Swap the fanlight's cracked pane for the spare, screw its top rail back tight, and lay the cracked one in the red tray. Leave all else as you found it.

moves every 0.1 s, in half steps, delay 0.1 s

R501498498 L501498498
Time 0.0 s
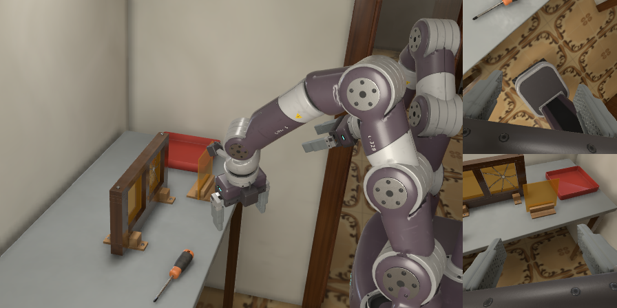C526 R569655603426551545543485589094e617566544 L517661504506595532587479545094e562566456

R501496498 L501496498
R501488498e500490500 L501488498e500490500
R501476498e499478502 L501478498e500478500
R503464499e499466502 L501466498e499466502
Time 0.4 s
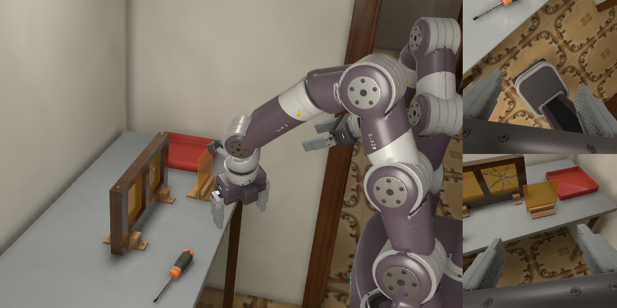C526 R569653603426551545543485589094e617563543 L517659504506595532587479545094e562564456

R503456499e501460498 L501458498e500460500
R501448498e501454492 L501448498e503456497
R501450498e501456492 L501450498e503456497
R501452496e500458494 L503452499e503456499
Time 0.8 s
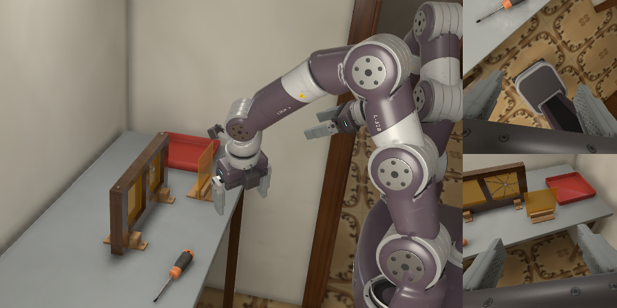C526 R569643603426551545543485589094e617554542 L517649504506595532587479545094e562555456

R501454498e500456500 L503454499e500456500
R501456498e499456502 L501456498e500456500
R501456498e499456502 L501456498e500456500
R501454498e500456500 L501454498e500456500
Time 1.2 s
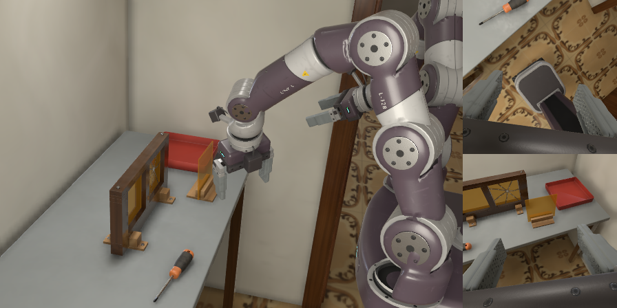C526 R569632603426551545543485589094e617545542 L517638504506595532587479545094e563546456

R501456498e499458502 L501456498e500456500
R503456499e499458502 L501458498e500458500
R503458499e499460502 L503460499e500458500
R501458498e500458500 L501456498e500458500
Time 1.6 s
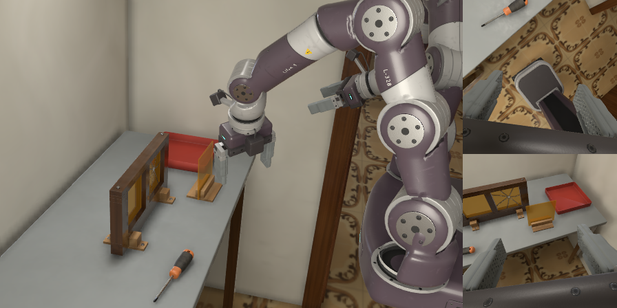C526 R570624603426551545543485589094e617536542 L517630504506595532587479545094e562537456

R501456498e500458500 L501456498e500458500
R501456498e500458500 L501456498e500458500
R501456498e499458502 L503458499e500458500
R501456498e500458500 L501458498e500458500
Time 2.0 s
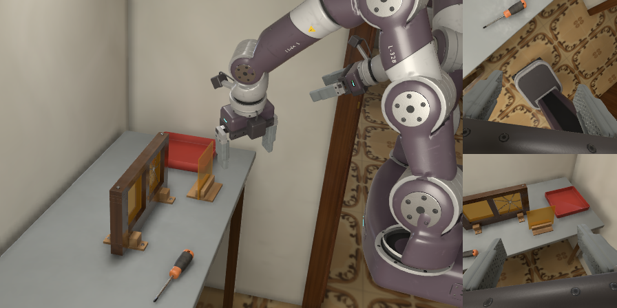C526 R569616603426551545543485589094e617527542 L517622504506595532587479545094e563528456

R501458498e500458500 L501458496e500458500
R501456498e500458500 L501456496e500458500
R501458496e499458502 L501458498e500458500
R503462497e501460504 L501462498e497460501
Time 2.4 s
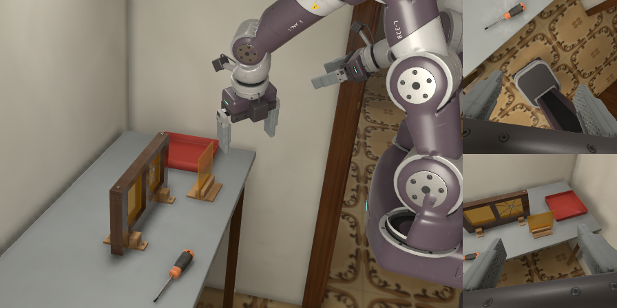C526 R569606603426551545543485589094e617518542 L517612504506595532587479545094e562519456

R503468499e498462512 L501468498e495460502
R501476498e498472512 L501478498e495470502
hold
R501496498
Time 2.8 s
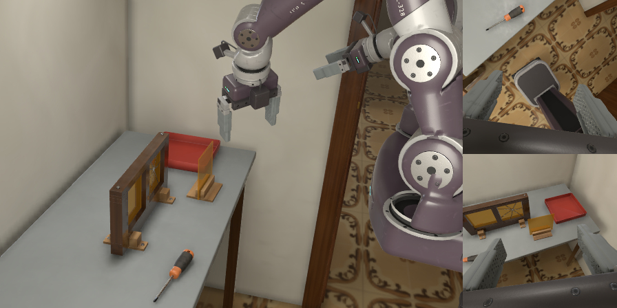C526 R569603603426551545543485589094e617512544 L517609504506595532587479545094e561513456

hold
hold
hold
hold
B503496502
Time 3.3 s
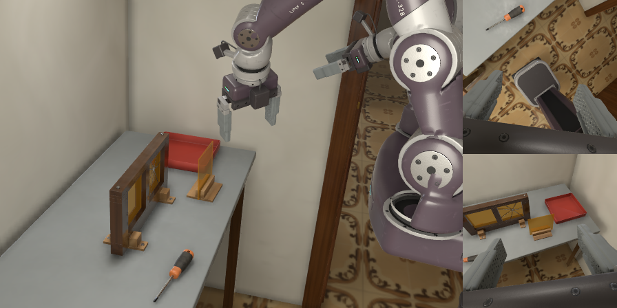C526 R570602603426551545543485589094e617513544 L517609504506595532587479545094e562513456

B509489505
B516480508
B522473511
B528465515
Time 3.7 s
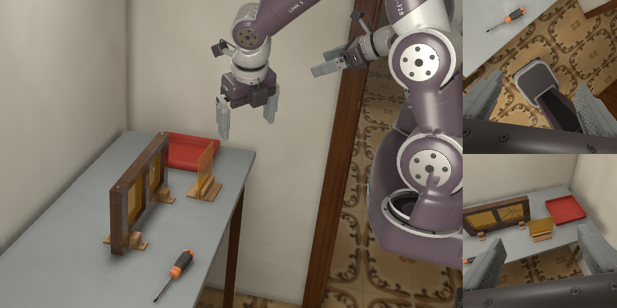C526 R564602609425551543541484590094e612513553 L514608509505594532586479547094e559513464

L497500509 B534459518
B539453520
B541450521
B543448522
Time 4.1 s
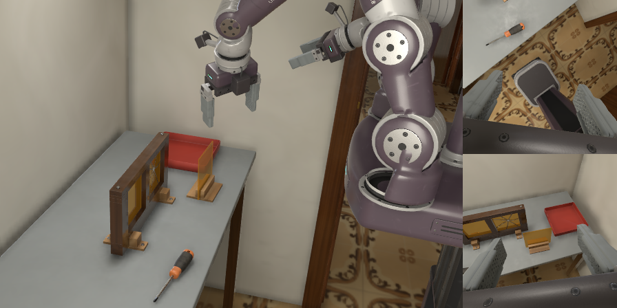C526 R548602630423551539536485592094e599513575 L503608527503595532583479552094e551513483

B544447523
B544447523
B542449522
B540452521
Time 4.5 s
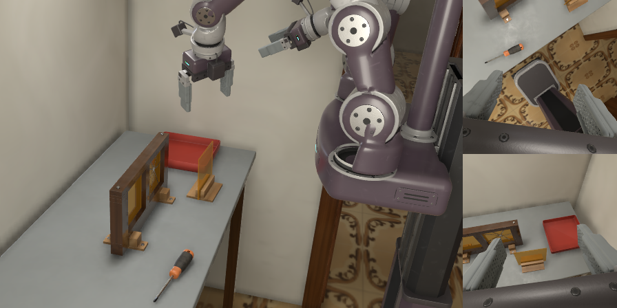C526 R529603649421551534531485594094e582513600 L491608544502595532580479557094e540513506

B536456519
B531462516
B525469513
B519477510
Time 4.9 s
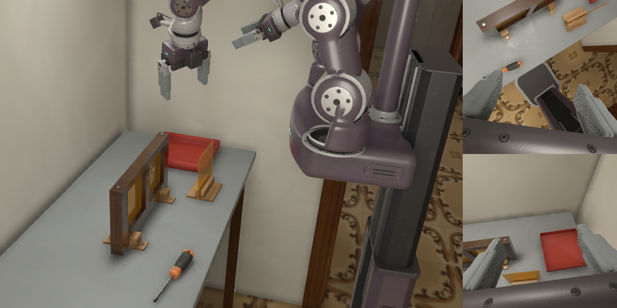C526 R512603666419551530526485595094e569512618 L479609559500595532577479561094e532513521

B512485507
B506493503
hold
hold
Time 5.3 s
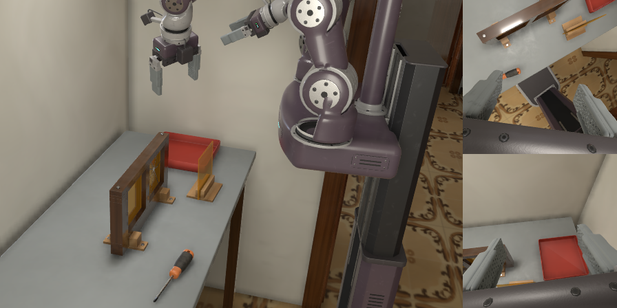C526 R507603671419551528524485596094e566512622 L476608563500595532575479562094e530513525

hold
hold
hold
R497508490503494497500 L499500497501510504500
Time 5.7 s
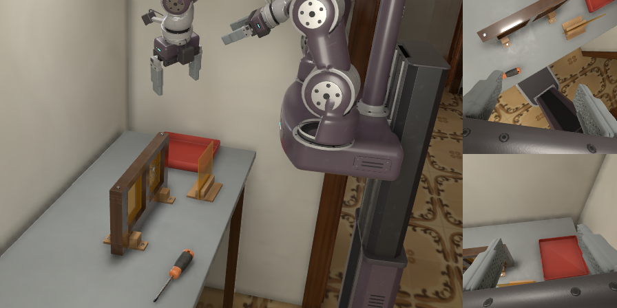C526 R507602670419551529524485596094e565513622 L476608562499595532576479562094e529513525

R495516473508484494500 L499500491500526511497
R491530448516470491500 L497498484502548520500
R485546427524458487495 L496498482502566526496
R480558411531444485500 L493500478501582534500
